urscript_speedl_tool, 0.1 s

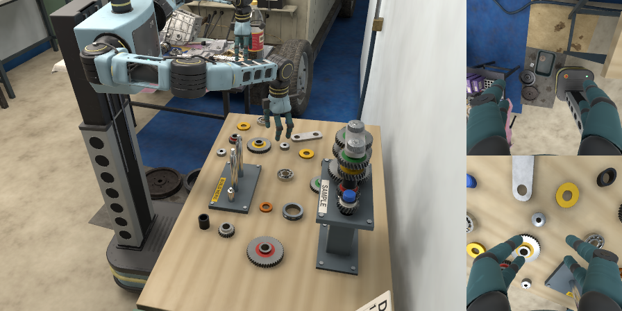R 113 734 1115, 0 100 1, 32 1 -95, 63, tips 19 -39 131, 19 40 131, -19 40 131, -19 -40 131. L 13 664 1608, 0 100 0, -19 0 -98, 112, tips 19 66 131, 19 -66 131, -19 -66 131, -19 66 131. Base. Camera 828, -3 60 80, 100 5 0

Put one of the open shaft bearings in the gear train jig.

speedl(in_tool([-0.049, 0.221, 0.055, 0.00, 0.00, 0.00]), a=5) # right
rq_move(110) # right
set_thumb([0.000, 0.000, 0.000]) # right
set_index([0.000, 0.000, 0.000]) # right
set_middle([0.000, 0.000, 0.000]) # right
set_ring([0.000, 0.000, 0.000]) # right
speedl(in_tool([0.000, 0.000, 0.000, 0.00, 0.00, 0.00]), a=5) # left
rq_move(0) # left
set_thumb([0.000, 0.000, 0.000]) # left
set_index([0.000, 0.000, 0.000]) # left
set_middle([0.000, 0.000, 0.000]) # left
set_ring([0.000, 0.000, 0.000]) # left
set_base([0.000, 0.000, 0.00])
